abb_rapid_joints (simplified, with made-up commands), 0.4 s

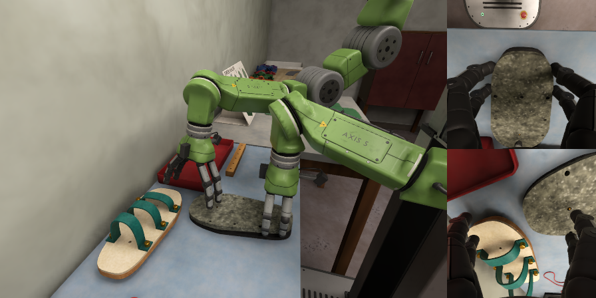R joints -35 7 37 55 149 107 20, 494 106 842, 11 14 -98, -94 34 -5, 126, tips 18 -74 147, 18 74 147, -18 74 147, -18 -74 147. L joints -22 -40 31 110 46 -127 -23, 273 118 820, 0 0 -100, 1 100 0, 70, tips 19 45 146, 18 -41 146, -18 -50 148, -18 52 147. Torso joints 759. Base. Camera 285 569 1224, 23 -85 -47, -96 -27 2
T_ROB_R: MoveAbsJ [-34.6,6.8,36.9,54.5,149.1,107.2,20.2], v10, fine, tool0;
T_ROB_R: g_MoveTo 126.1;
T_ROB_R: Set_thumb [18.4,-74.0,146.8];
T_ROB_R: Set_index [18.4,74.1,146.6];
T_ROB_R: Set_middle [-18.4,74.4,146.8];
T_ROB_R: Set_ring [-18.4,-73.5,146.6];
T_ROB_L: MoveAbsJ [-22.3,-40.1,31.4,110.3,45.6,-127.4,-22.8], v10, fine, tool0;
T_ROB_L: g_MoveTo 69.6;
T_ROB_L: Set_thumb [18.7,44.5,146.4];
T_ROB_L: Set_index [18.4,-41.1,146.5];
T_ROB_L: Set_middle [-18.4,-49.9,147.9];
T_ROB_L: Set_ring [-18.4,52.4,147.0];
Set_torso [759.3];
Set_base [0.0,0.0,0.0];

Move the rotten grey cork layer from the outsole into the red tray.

T_ROB_R: MoveAbsJ [-34.7,6.5,37.1,54.8,149.0,107.3,20.2], v10, fine, tool0;
T_ROB_R: Set_thumb [18.4,-73.9,146.8];
T_ROB_R: Set_index [18.4,73.7,146.6];
T_ROB_R: Set_middle [-18.4,74.3,146.8];
T_ROB_R: Set_ring [-18.4,-73.6,146.5];
T_ROB_L: MoveAbsJ [-22.2,-40.0,32.1,109.9,46.5,-128.6,-22.1], v10, fine, tool0;
T_ROB_L: g_MoveTo 54.8;
T_ROB_L: Set_thumb [18.5,18.5,141.6];
T_ROB_L: Set_index [19.4,-1.6,135.5];
T_ROB_L: Set_middle [-16.4,-11.9,142.9];
T_ROB_L: Set_ring [-16.4,9.4,141.0];
Set_base [0.1,-0.2,0.0];
